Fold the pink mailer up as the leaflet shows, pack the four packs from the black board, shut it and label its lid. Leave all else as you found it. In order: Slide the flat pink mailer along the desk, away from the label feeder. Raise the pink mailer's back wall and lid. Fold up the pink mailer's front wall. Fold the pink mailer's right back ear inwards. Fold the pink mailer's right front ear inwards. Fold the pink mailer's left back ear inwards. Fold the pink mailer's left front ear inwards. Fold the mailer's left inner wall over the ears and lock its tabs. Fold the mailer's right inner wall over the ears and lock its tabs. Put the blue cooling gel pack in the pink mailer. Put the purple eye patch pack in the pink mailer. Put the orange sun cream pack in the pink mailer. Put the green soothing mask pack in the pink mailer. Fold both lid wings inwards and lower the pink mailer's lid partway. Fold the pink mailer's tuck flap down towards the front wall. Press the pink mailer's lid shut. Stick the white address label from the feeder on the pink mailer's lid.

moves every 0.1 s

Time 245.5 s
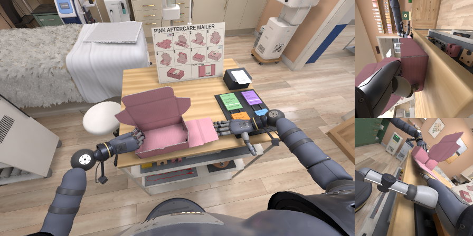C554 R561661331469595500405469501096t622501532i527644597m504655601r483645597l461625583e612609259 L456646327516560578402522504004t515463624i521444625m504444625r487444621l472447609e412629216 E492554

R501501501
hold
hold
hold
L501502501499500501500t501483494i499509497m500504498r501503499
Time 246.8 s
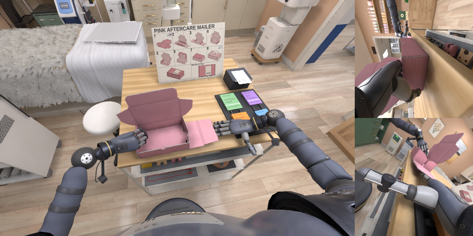C554 R561661331469595500405469501096t622501532i527644597m504655601r483645597l461625583e612609259 L456645327513562577402517503031t515477624i521430625m504431625r487432622l472431610e411629217 E492554

L500496500t500519500i500481500m500482501r500479500l499479498
L500496500m500486500r500488499l501486497
Rm500498502 L500497500
L500497500
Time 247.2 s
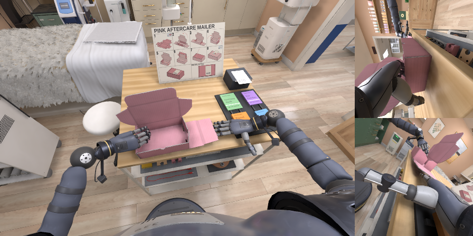C554 R561661331469595500405469501096t622501532i527644597m504655600r483645597l461625583e612609259 L456644327513562577402517503077t515499624i521407626m504408626r487406621l472406607e411629217 E492554

Rm500498502 L500497500
L500498500
hold
hold
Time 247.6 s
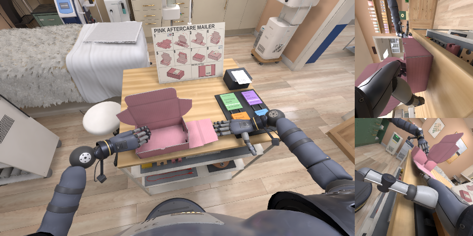C554 R561661331469595500405469501096t622501532i527644597m504653602r483645597l461625583e612609259 L456643327513562577402517503078t515500624i521407626m504407626r487406621l472406607e411629217 E492554

L503499499493499502500
L505498498486498504500e502503518
L505497498482497505500e503504524
L506497498482496504500
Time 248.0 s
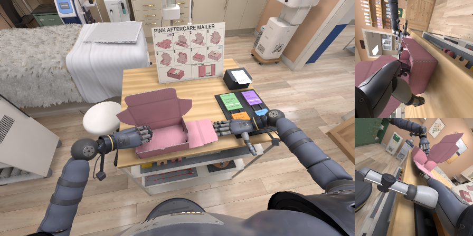C554 R561661331469595500405469501096t622501532i527644597m504653602r483645597l461625583e612609259 L458643325507577563401511497078t515500624i521407626m504407625r487406621l472406607e411630224 E492554

L505497498482496504500
L505498498482497504500
L505498498482497505500
L505498499482496505500
